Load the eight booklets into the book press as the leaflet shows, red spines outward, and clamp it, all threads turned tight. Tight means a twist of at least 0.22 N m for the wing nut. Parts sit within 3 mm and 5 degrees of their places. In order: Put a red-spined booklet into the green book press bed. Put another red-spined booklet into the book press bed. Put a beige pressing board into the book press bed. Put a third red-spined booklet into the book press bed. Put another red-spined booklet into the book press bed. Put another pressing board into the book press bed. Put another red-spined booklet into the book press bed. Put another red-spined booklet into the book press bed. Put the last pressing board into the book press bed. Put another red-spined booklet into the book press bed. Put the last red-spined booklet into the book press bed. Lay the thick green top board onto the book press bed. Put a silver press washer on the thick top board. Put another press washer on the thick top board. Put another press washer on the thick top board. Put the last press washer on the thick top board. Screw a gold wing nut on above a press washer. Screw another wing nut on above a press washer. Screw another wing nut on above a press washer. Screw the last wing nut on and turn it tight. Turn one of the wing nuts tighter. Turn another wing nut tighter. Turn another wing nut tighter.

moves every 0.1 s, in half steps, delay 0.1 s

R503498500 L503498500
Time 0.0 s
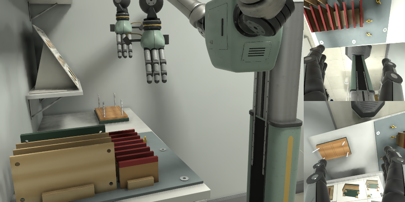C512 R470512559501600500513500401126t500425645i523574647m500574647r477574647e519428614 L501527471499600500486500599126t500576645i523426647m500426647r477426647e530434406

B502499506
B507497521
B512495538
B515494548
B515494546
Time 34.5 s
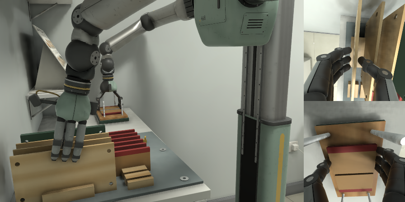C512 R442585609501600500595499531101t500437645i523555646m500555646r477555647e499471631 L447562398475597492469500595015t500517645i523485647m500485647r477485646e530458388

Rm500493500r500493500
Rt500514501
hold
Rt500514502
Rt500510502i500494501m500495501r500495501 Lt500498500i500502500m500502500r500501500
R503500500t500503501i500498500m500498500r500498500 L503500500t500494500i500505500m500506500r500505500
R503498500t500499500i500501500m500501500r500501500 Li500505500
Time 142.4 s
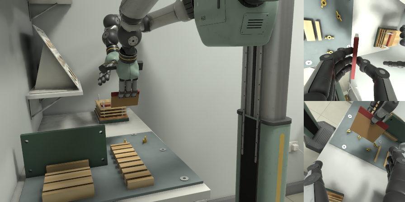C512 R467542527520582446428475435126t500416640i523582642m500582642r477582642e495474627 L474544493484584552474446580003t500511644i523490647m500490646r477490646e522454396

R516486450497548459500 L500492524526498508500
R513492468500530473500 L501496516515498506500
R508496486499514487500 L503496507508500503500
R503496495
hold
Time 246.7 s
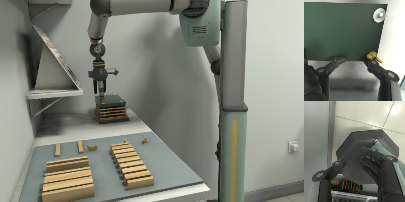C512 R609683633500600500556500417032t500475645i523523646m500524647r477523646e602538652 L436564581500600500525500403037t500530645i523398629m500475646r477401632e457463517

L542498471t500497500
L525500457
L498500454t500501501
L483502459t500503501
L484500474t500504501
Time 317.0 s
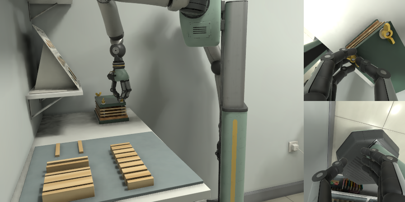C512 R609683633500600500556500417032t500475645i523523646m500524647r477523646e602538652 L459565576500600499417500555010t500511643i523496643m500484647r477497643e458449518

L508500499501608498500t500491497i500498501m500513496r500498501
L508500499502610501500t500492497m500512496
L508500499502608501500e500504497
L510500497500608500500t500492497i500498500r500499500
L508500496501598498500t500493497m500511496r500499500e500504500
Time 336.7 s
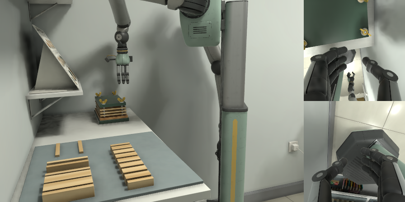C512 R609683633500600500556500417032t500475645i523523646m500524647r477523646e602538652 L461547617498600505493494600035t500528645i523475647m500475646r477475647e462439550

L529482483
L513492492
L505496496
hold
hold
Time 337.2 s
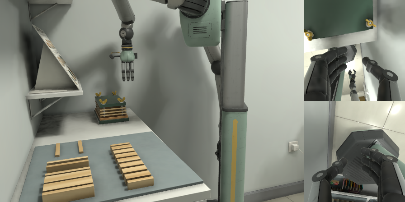C512 R609683633500600500556500417032t500475645i523523646m500524647r477523646e602538652 L466544615498600505493495600035t500527645i523475647m500475646r477475647e462436547

hold
hold
hold
hold
hold
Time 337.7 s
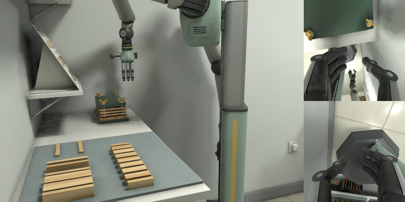C512 R609683633500600500556500417032t500475645i523523646m500524647r477523646e602538652 L466544615498600505493495600035t500527645i523475647m500475646r477475647e462436547

done
